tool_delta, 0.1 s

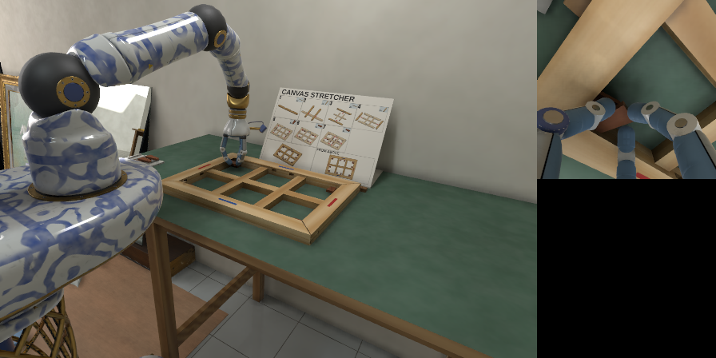R -100 369 1060, -3 100 -7, -34 -8 -94, 19, tips 0 -21 147, 9 5 147, -18 10 148. Base. Camera 404, 1 38 92, 100 -3 0

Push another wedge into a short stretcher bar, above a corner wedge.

R507511492503501501492t500500500i491495497m501499498 B500500500
